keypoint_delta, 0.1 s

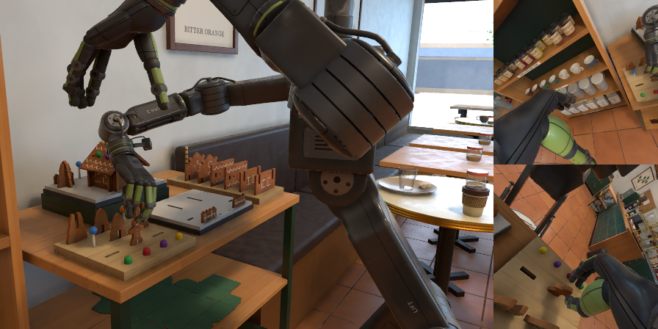R -252 342 945, -14 97 -22, 84 0 -54, 21, tips 15 29 125, 24 65 126, 6 65 125, -10 40 66, -22 39 59. L -172 49 607, 0 100 0, 98 0 -21, 96, tips 15 12 123, 21 -106 124, 4 -106 125, -13 -107 122, -28 -104 102. Base. Camera 1236, 1 22 97, 100 -2 0

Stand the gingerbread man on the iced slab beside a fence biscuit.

R499517501508499495493499504t500506500i500494500m500495500r500500500l500500499 L500500500 B500500500
